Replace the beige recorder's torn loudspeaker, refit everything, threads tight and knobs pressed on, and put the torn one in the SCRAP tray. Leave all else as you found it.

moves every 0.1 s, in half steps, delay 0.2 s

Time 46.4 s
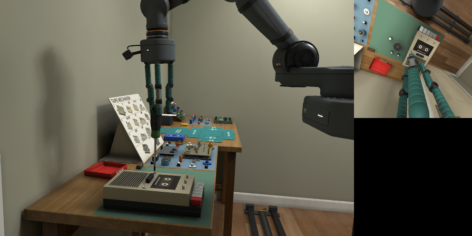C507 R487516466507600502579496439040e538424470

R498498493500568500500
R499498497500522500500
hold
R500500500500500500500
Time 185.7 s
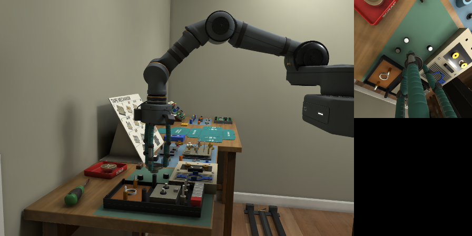C507 R482561484500600499527501596056e529452483

R458464406500534500500
R460482406500534500500
R461504413500532500500
R474546444499520502500
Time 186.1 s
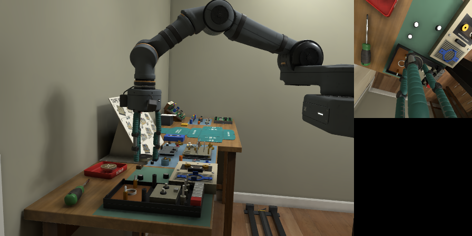C507 R474550465500600500549500587056e525448471

R487578476499508502500e482562485
R497572497e490556498
R500548504e495534502
R501524503e503510503
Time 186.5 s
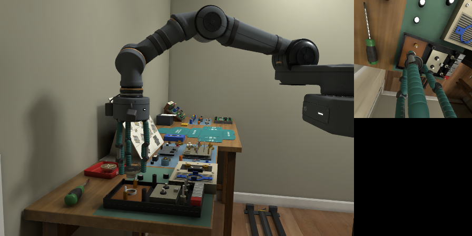C507 R468559452501600501563499578056e518457461

hold
hold
hold
hold
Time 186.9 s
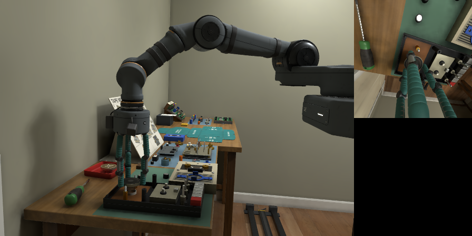C507 R468565452500600500563500578056e518461462

hold
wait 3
R500508500
R500516500
R498518499
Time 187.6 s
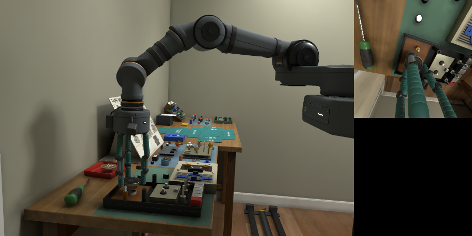C507 R468565452500600500563500578056e518461462

R500514500
R500508500
hold
hold
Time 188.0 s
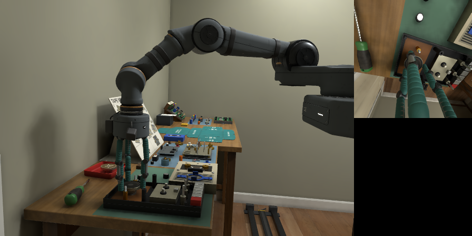C507 R468569452501600500563500578056e517464461

R500502500500500500512
hold
hold
hold
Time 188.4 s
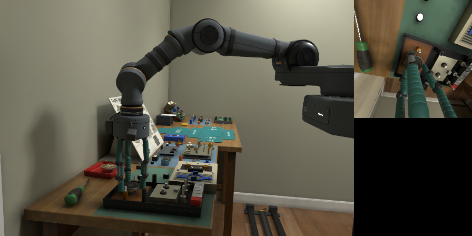C507 R468569452500600500563500578057e517464461

hold
hold
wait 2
R500482500
R500460500
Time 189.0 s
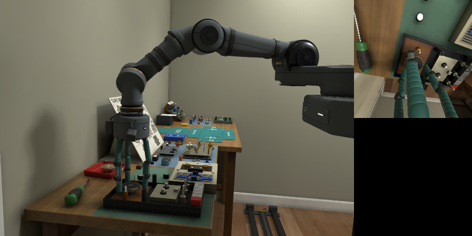C507 R468569452500600500563500578068e517464461

R501432503500498500500
R509414505500490500516
R532426516500464500500
R559456530501434498500
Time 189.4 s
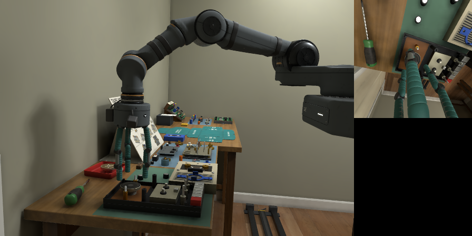C507 R468558452500600500561500579068e518458462

R573488540501418498500
R577510541501412498500e554474533
R579520540501412498500
R579520540501412498500
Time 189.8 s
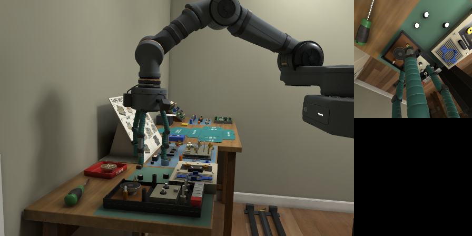C507 R481550459499600500515500599084e528445467

R577518541501412498500
R577518541501412498500
R577518541501412498500
R577518539501412498500
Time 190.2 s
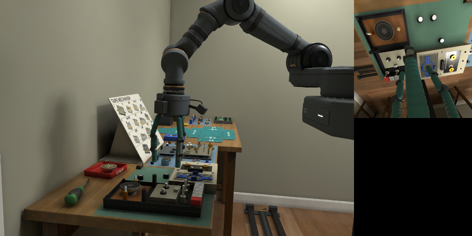C507 R498555468499600500450500586084e539440473

R575518538501414498500
R568518536501420498500
R548520526501442498500
R527520514501468498500
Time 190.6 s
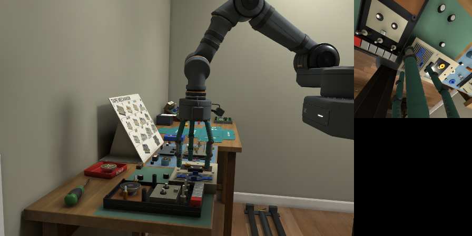C507 R515559476500600500407500537084e548436479

R511514506501486498500
hold
hold
hold
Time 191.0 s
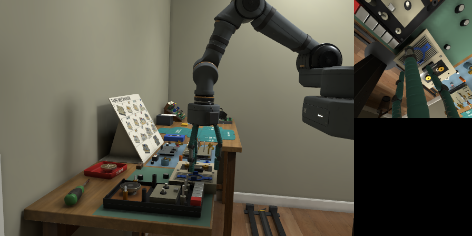C507 R520562479500600500401500515084e549437481

hold
R504512500
R507526498500498500500
R505532498
R503530499
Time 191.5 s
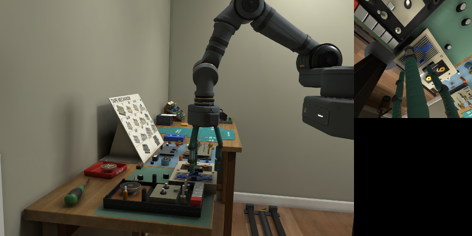C507 R521564479501600500401501515084e549437481

R500518500
R500506500
hold
R502500501500500500482
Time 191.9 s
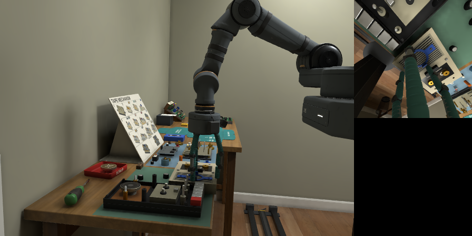C507 R521569479500600500401500515084e547442480

R500500500
hold
hold
hold
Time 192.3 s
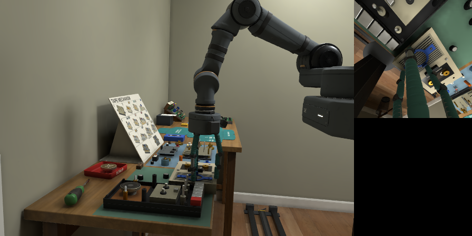C507 R521569479500600500401500515075e547442480

hold
hold
R500500500500500500507
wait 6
R500480500500502500500
R493458495500506500500
R467446479500528500500
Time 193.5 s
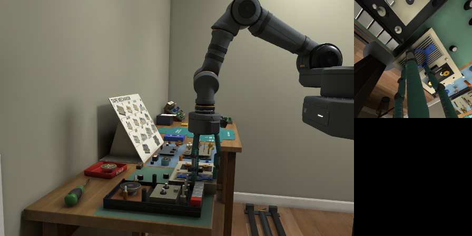C507 R521569479500600500401500515069e547442480

R437444462500552500500
R410462448500572500500
R397484439500584500500e454534464
R394494435500588500500
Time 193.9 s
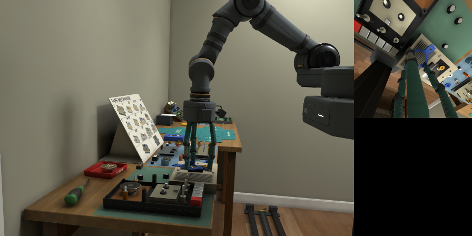C507 R515558475500600500406500535069e547436478

R396494436499588502500
R393496437499586504500
R393498437499586504500
R401504440501584503500
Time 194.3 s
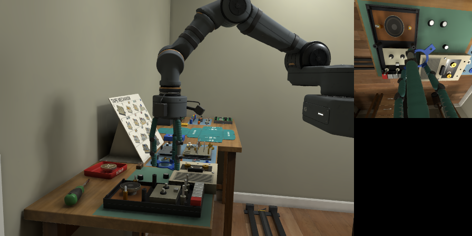C507 R492555461501600500448501585069e534443469

R411514446501576503500
R442528466501546503500
R476538489499518504500
R495526502
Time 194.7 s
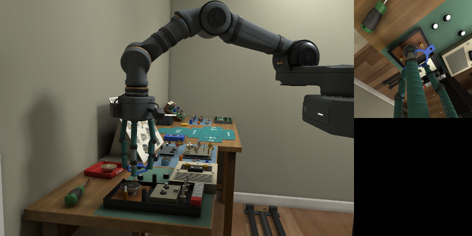C507 R470556448502600500508500600069e519454459

hold
hold
hold
hold
